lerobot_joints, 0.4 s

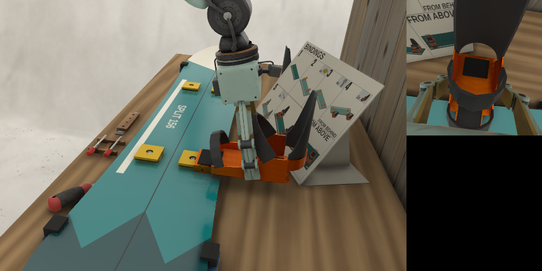R joints 91 49 76 0 40 0, 13 -1021 39, 0 -26 -97, -100 2 0, 123. Torso joints 20. Base. Camera -767 -985 483, 88 10 -46, 15 -99 7
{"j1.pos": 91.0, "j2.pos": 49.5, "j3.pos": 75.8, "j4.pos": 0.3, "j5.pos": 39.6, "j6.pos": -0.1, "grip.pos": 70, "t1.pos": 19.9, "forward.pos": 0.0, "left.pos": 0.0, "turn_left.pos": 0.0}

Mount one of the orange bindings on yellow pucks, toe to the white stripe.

{"j1.pos": 90.9, "j2.pos": 47.0, "j3.pos": 81.3, "j4.pos": -0.3, "j5.pos": 36.1, "j6.pos": 0.3, "grip.pos": 65, "t1.pos": 20.1, "forward.pos": 0.0, "left.pos": -0.1, "turn_left.pos": 0.0}
